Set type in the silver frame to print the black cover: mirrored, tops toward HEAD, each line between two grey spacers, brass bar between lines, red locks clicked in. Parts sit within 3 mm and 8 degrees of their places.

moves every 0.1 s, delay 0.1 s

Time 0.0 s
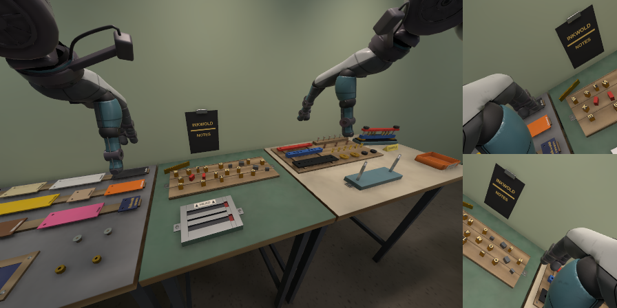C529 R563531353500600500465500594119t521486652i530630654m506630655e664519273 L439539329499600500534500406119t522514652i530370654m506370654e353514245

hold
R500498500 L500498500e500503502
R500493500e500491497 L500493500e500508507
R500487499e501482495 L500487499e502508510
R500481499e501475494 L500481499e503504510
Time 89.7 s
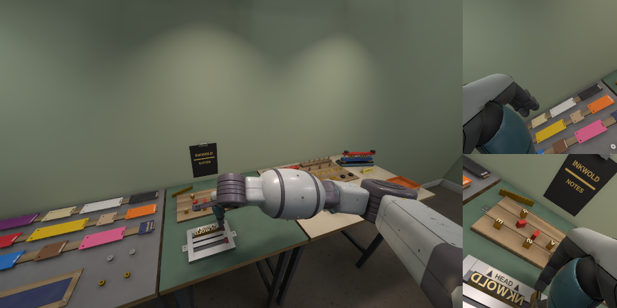C529 R489631355501600492479508598004t521540653i524574655m509554588e609585331 L373530298499600500534500406119t522514652i530370654m506370654e335537189

hold
hold
hold
R499506501498501500500
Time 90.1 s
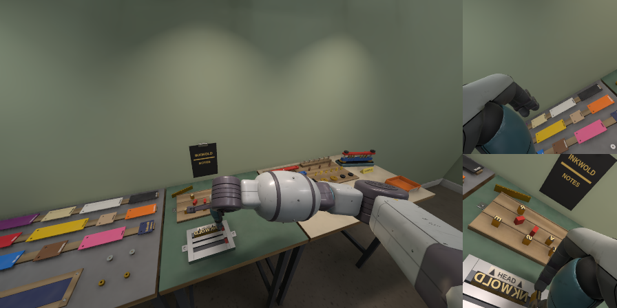C529 R488632353502600492483508598004t521540653i524574655m509554588e607587332 L373529298499600500534500406119t522514652i530370654m506370654e335537189

R499511502496501500500
R500511502
R500508501
R500505501t501502500i500497500
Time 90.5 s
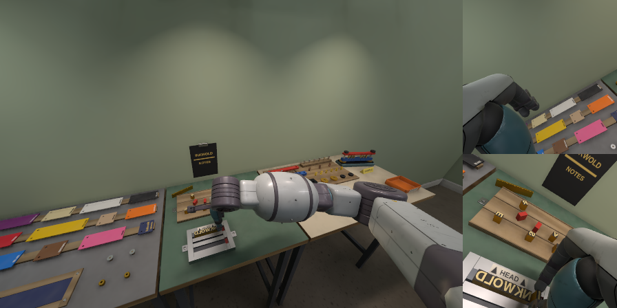C529 R488635354502599488484512598004t521540653i524574655m509554588e606588332 L373529298499600500534500406119t522514652i530370654m506370654e335537188

R499504501
R499503501
R500503501501500500500
R501503500504500501500
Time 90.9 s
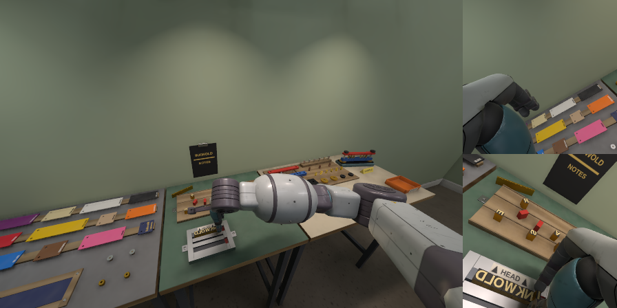C529 R488637354502599488484512598004t521539654i524573655m509554588e606589332 L373529298499600500534500406119t522514652i530370654m506370654e335537189

R501503498507500502500
R501504496509500503500
R501504496509500503500
R500502496
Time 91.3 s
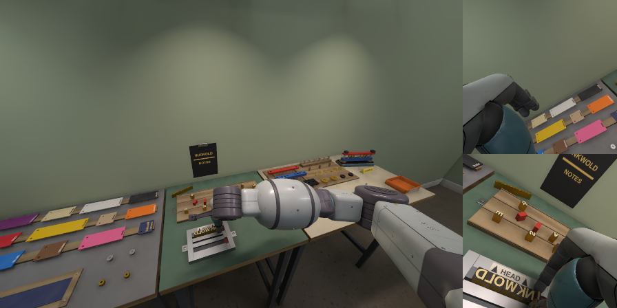C529 R488638354500600495484505599004t521539654i524573655m509554588e608590330 L373529298499600500534500406119t522514652i530370654m506370654e335537188

R499502498
R498502499e498498502
hold
hold
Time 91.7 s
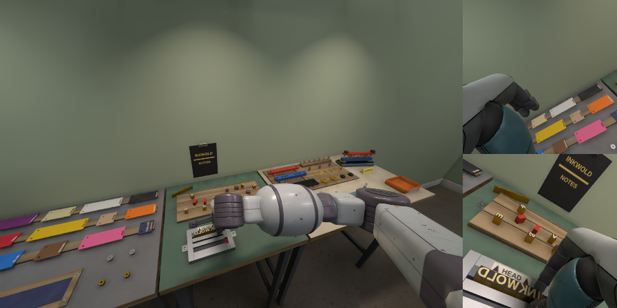C529 R488639353498600502484498599004t521539653i524574656m509554588e608591329 L373529298499600500534500406119t522514652i530370654m506370654e335537189

R499501500
hold
hold
hold
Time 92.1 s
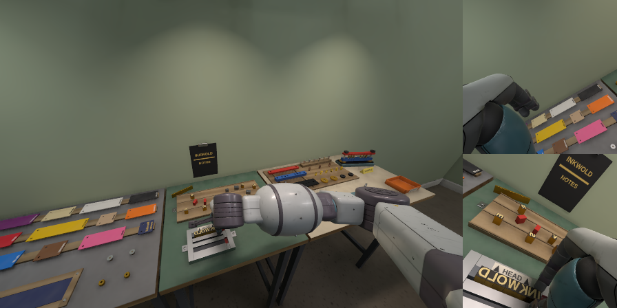C529 R487639353499600502484498599004t521539653i524573656m509554588e608591330 L373529298499600500534500406119t522514652i530370654m506370654e335537189

Rt501501500i500499500
Rt500499500i500499500
Ri500501500
Rt500499500
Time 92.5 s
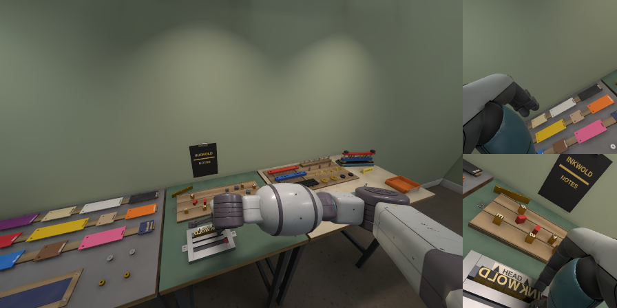C529 R487639353498600502484498599005t521539654i524574656m509554588e608591330 L373529298499600500534500406119t522514652i530370654m506370654e335537189

Rt500499500i500502500
Rt500498500i500502500
Rt500494500i499506500
Rt501492500i499509499m500500502
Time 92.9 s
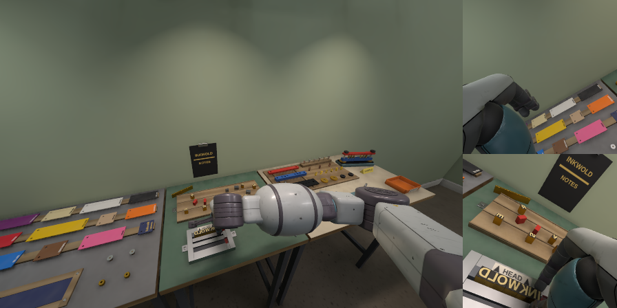C529 R487639353498600502484498599006t521538653i524575655m509554588e608591330 L373529298499600500534500406119t522514652i530370654m506370654e335537189

Ri499509499m500500503
R500501500t501499500i499507499
R500498500t500503500m500500503
R500494500i500499500
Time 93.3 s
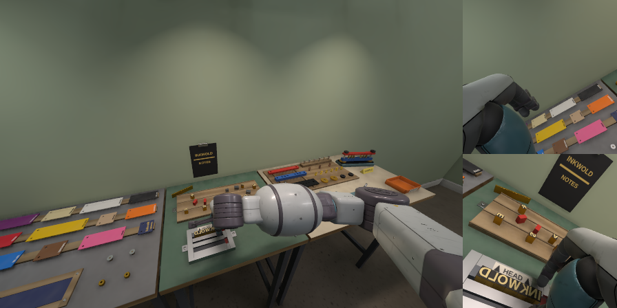C529 R487639353499600501484498599017t521532653i523584654m509554591e608591330 L373529298499600500534500406119t522514652i530370654m506370654e335537188

R500487501t500504499i500499500m499500500
R500481502500499500500m500500498
R501480508500494500500t500501500i500500501m500500501
R502485516500487500500t500499501i500498501
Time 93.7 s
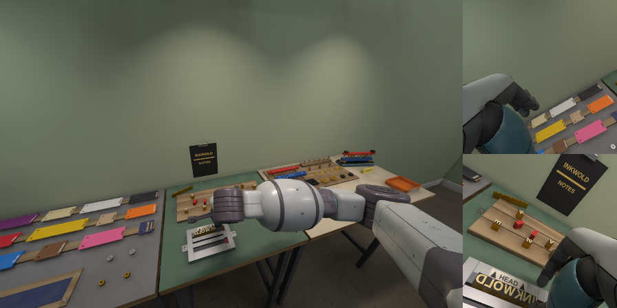C529 R487634354498600502484498599012t522536653i523584654m509554591e608589330 L373529298499600500534500406119t522514652i530370654m506370654e335537189

R504491528500479500500t500498500i500501500e525478495
R505497538500471500500t500502499i500497499m500500499e529475492
R507500544500466500500t499500500i500498500m500501500e529477490
R507500545500466501500t500500501e523476493
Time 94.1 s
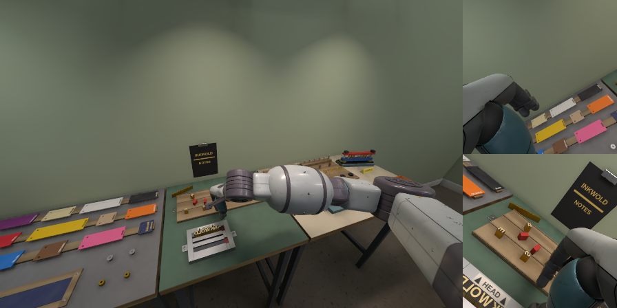C529 R489630364499600501456499590013t522535653i523583654m509554593e616581329 L373529298499600500534500406119t522514652i530370654m506370654e335537189

R506500543500467502500t500499501m500500501e514476498
R505499540500470502500e505481502
R505500537500472502500
R505501536500473502500
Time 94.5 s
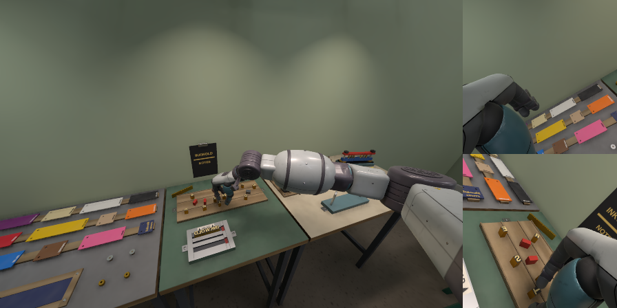C529 R491630383498600501417498556012t521535654i523581655m509554593e622572328 L373529298499600500534500406119t522514652i530370654m506370654e335537189

R505501536500473502500
R504501536500473501500
R504503536500472501500
R504504537500471501500
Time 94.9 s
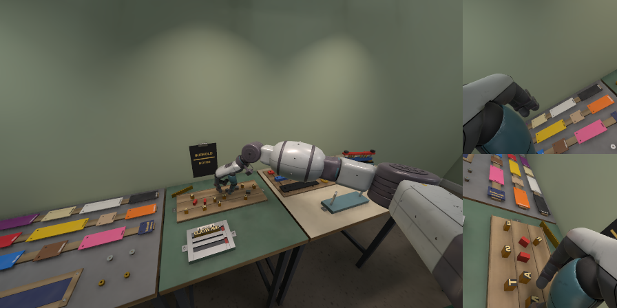C529 R493630398496600500402496520012t521535654i523581655m509554593e616571332 L373529298499600500534500406119t522514652i530370654m506370654e335537189

R504506535500473501500
R503506528501478500500
R502505518501486500500e475500511
R501503508501493499500
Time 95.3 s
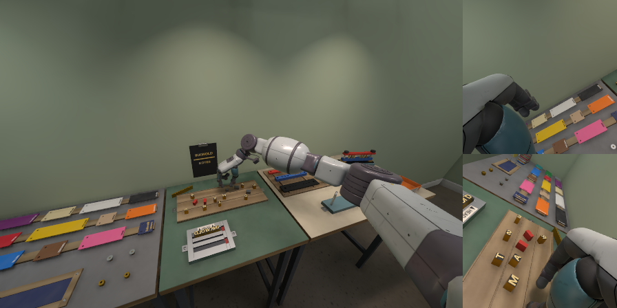C529 R495633411495600499401494485012t521535654i523581655m509554593e601576338 L373529298499600500534500406119t522514652i530370654m506370654e335537188

hold
R500501499
R500500500500500500500
hold
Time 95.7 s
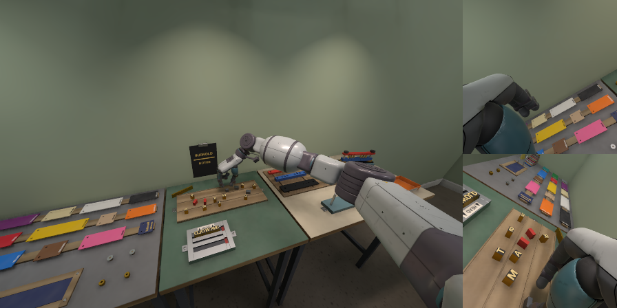C529 R495633412495600499402495482012t521535654i523581655m509554593e598575340 L373529298499600500534500406119t522514652i530370654m506370654e335537189

hold
R500503500
R500506500500501500500
R500510499
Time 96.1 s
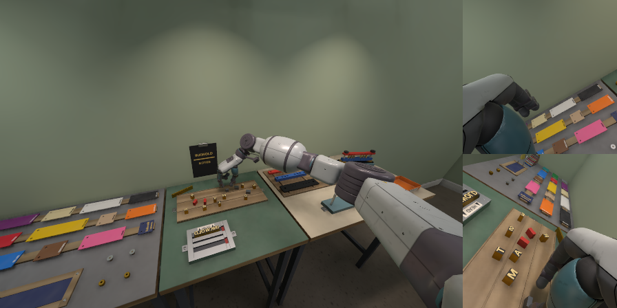C529 R496634412495600499402495482012t521535654i523581655m509554593e598576340 L373529298499600500534500406119t522514652i530370654m506370654e335537188

R500512500
R500512500
R500510500
R500508500
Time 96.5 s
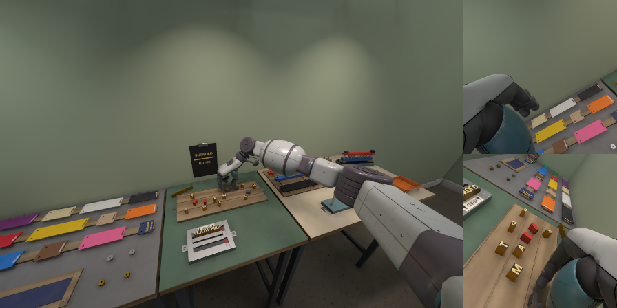C529 R495639412495600498402495482012t521535654i523581655m509554593e597578340 L373529298499600500534500406119t522514652i530370654m506370654e335537188

R500505500
R500502500
R500501500
hold
hold
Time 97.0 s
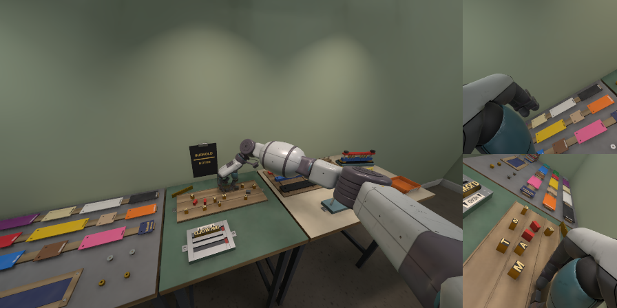C529 R495641412495600499402495482012t521535654i523581655m509554593e597579339 L373529298499600500534500406119t522514652i530370654m506370654e335537189

Rt500503500i500498500
Rt500506500i501494500
hold
Rt500506500i501494500
Rt500505500i501494500
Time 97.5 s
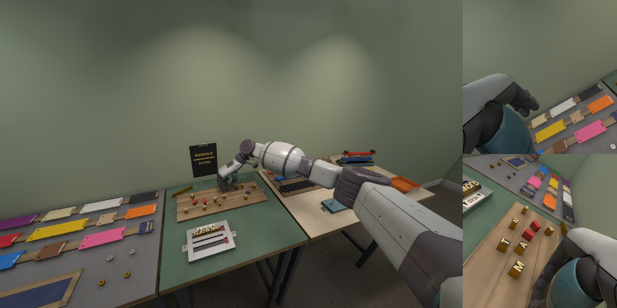C529 R495641412495600499402495482005t521540654i524577655m509554593e597579339 L373529298499600500534500406119t522514652i530370654m506370654e335537188

Rt500502499i500497499m500500499
R500500500t500502499m500500497
R500496500
R500490500m500500497
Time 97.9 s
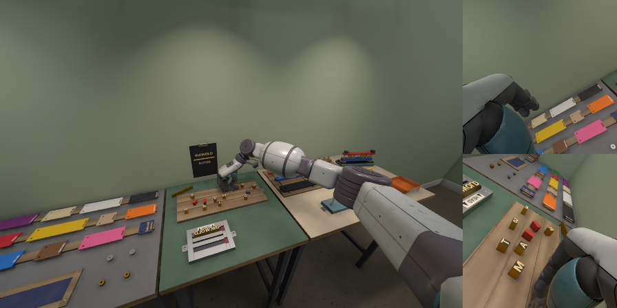C529 R495641412495600499402495482004t521540654i524575655m509554592e597579339 L373529298499600500534500406119t522514652i530370654m506370654e335537189

R500482499500499500500m500500498
R500478496500497499500
R499480488500491499500e500489503
R497486479500484499500e498492503
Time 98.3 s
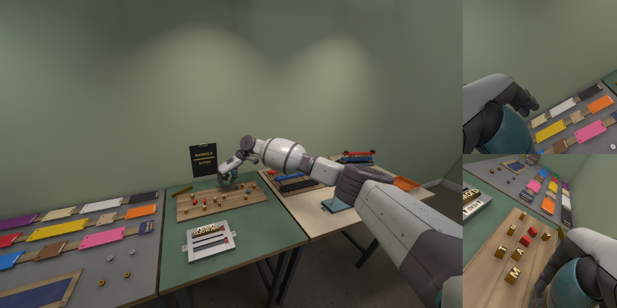C529 R495634412496600499402495481004t521541654i524575655m509554589e598577340 L373529298499600500534500406119t522514652i530370654m506370654e335537188

R496494467500475498500e494496504
R495498458501468497500e491499504
R495499454502465498500e490500504
R495500451501463498500e489500504
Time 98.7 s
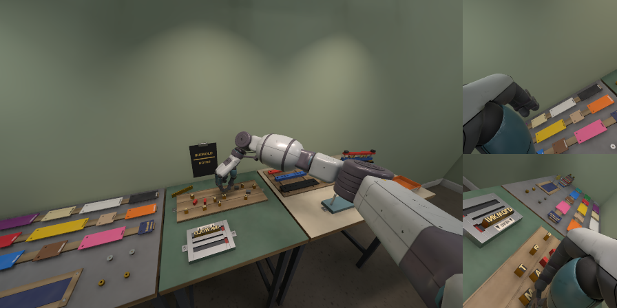C529 R494630399498600500413498450004t521541654i524575655m509554589e596574341 L373529298499600500534500406119t522514652i530370654m506370654e335537188

R495500450501463498500e488500504
R495500450502463498500e488500504
R495500451502463498500e487499504
R496503451502463498500e485501505
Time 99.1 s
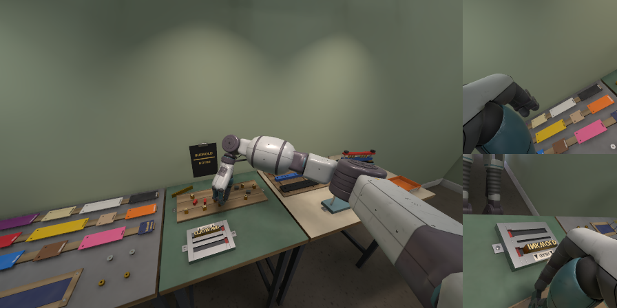C529 R492630381500600503445502417004t521541654i524575655m509554589e593574342 L373529298499600500534500406119t522514652i530370654m506370654e335537189

R496503454502464499500e487501504
R496505457502467499500e488502503
R496504466501474500500
R498505476500482500500
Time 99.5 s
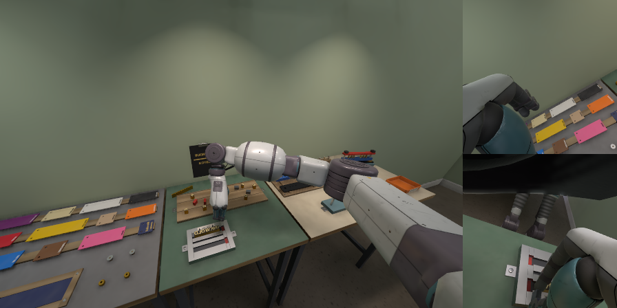C529 R490631362498600507493507400004t521541654i524575655m509554589e589574344 L373529298499600500534500406119t522514652i530370654m506370654e335537189

R499504488500491499500
R499502495
R500501499499499500500
hold
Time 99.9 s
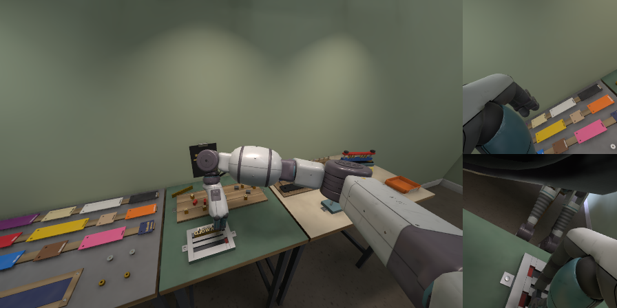C529 R489633353497600509515509402004t521541654i524575655m509554589e587576344 L373529298499600500534500406119t522514652i530370654m506370654e335537188

hold
hold
R500505500501500500500
R501510501502500500500
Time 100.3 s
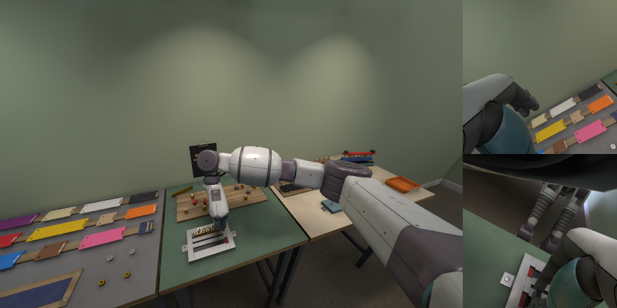C529 R489634353497600508516508402004t521541654i524575655m509554589e587576344 L373529298499600500534500406119t522514652i530370654m506370654e335537189

R501511500
R501508500501500500500
R500505499
R500504499
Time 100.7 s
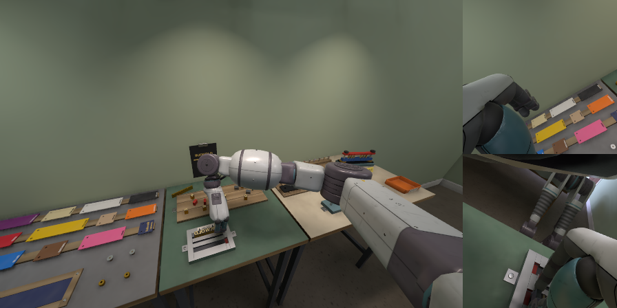C529 R490638353497599510516510402004t521541654i524575655m509554589e587577343 L373529298499600500534500406119t522514652i530370654m506370654e335537188

R500503498
hold
R500501500497500499500
R500501502493500498500
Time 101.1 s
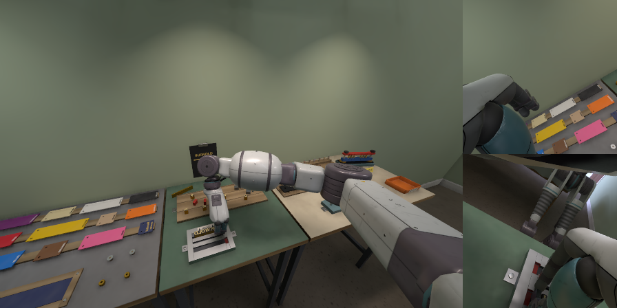C529 R490639353497599510516510402004t521540654i524575655m509554589e587578343 L373529298499600500534500406119t522514652i530370654m506370654e335537188

R499502503491500497500
R499502504491500497500
R498501502494500498500
R498501500e495498502
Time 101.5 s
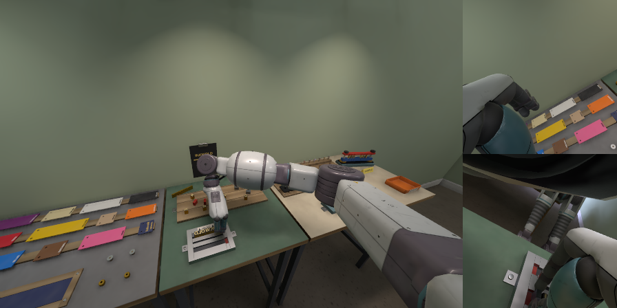C529 R490639354500600497516497401003t521541654i524575655m509554589e583580344 L373530298499600500534500406119t522514652i530370654m506370654e335537188

R498501500
hold
R499501500
hold
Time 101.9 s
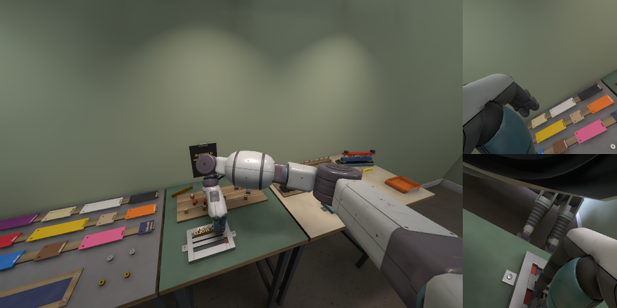C529 R489639354501600497516496401003t522541654i524575655m509554589e582579345 L373529298499600500534500406119t522514652i530370654m506370654e335537189

hold
hold
R499499500
R499496500
R500494500e501493502
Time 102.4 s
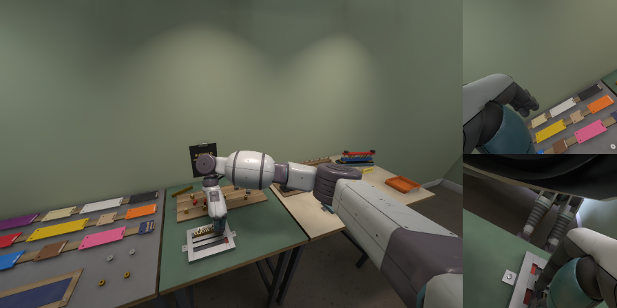C529 R489639354501600497516496401003t522541654i524575655m509554589e582579345 L373529298499600500534500406119t522514652i530370654m506370654e335537189

R500494500e501490503
R500496500e501493502
hold
hold
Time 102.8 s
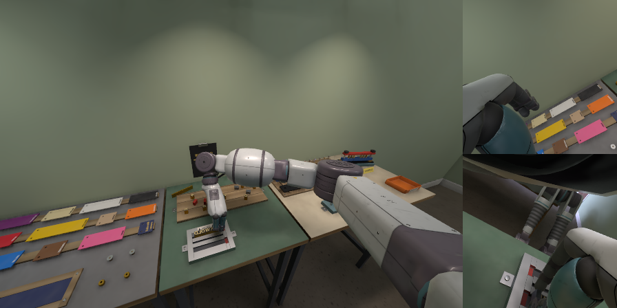C529 R489636353501600497516497401003t521541654i524575655m509554589e582576345 L373529298499600500534500406119t522514652i530370654m506370654e335537189

hold
R503499498
R507498496499499500500
R512496493
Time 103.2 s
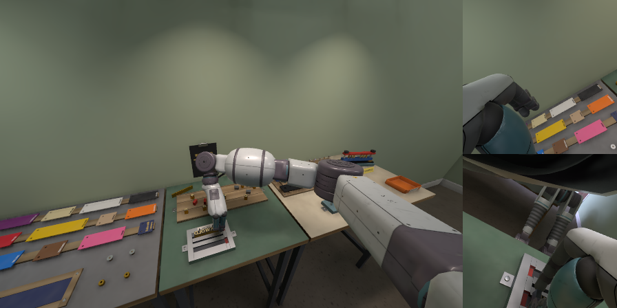C529 R489636353501600497516496401004t521541654i524575655m509554589e582576345 L373529298499600500534500406119t522514652i530370654m506370654e335537189

R516495490498499501500
R515497490
R512500493
R507501497499500500500
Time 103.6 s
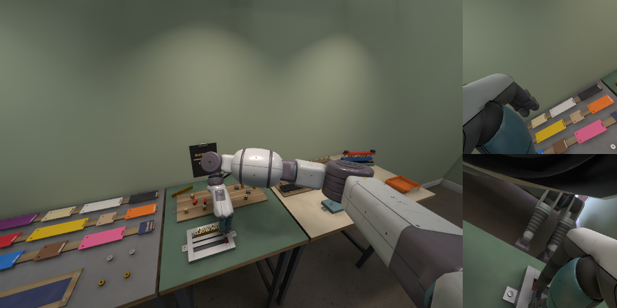C529 R494635350500600495518495402003t521541654i524575655m509554589e589576343 L373529298499600500534500406119t522514652i530370654m506370654e335537189

R503501499
hold
hold
hold
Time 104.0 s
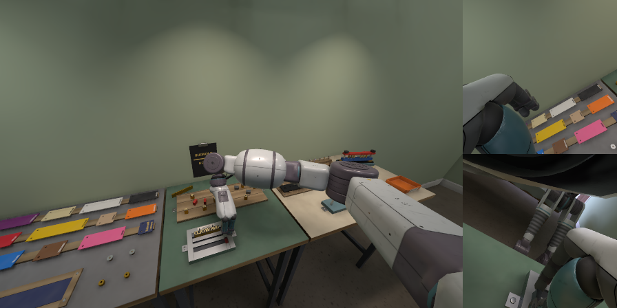C529 R497635349500600494518494402003t521541654i524575655m509554589e591576343 L373529298499600500534500406119t522514652i530370654m506370654e335537188

R500503500500500499500
R499505500500500498500
R499507500
R500506501
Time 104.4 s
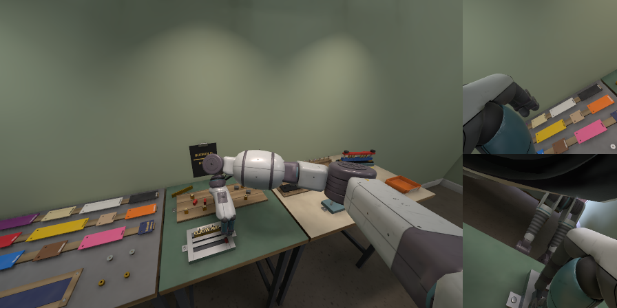C529 R496636348501600494518494402003t521541654i524575655m509554589e589576343 L373529298499600500534500406119t522514652i530370654m506370654e335537189

R501506501
R500504500
R500503500
hold
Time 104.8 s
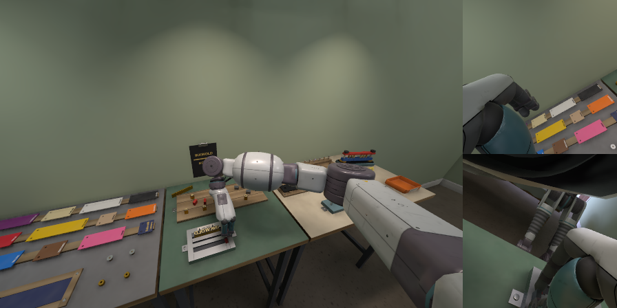C529 R496638349501600494518494402003t521541654i524575655m509554589e589578343 L373529298499600500534500406119t522514652i530370654m506370654e335537189

R500501500
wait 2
Rt500501500i500499500
Rt500499500i500499500
Ri500501500
hold
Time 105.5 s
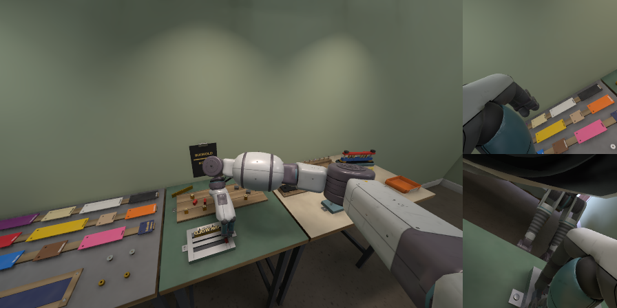C529 R496638349501600494518494402004t521541654i524576655m509554589e589578343 L373529298499600500534500406119t522514652i530370654m506370654e335537189

Rt500498500i500501500
Ri500502500
Rt500493500i499505500
R500501500t500492500m500500502
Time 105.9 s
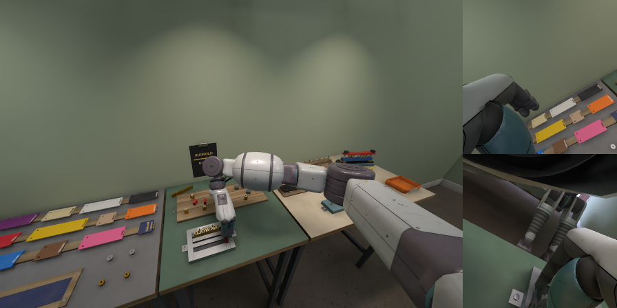C529 R496638349501600494518494402005t521540653i524577655m509554589e589578343 L373529298499600500534500406119t522514652i530370654m506370654e335537189

hold
Rt500494500i500501500m500500503
hold
hold
